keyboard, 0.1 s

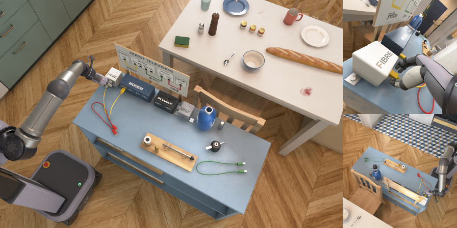R -344 1304 798, 18 96 19, 86 -6 -51, 26, tips 12 20 104, 20 58 105, 5 59 105, -8 34 55. Base. Camera 1352, 1 91 42, 100 -1 0

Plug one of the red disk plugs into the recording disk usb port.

> a3 r6 s4 i2 q1 l1 x1
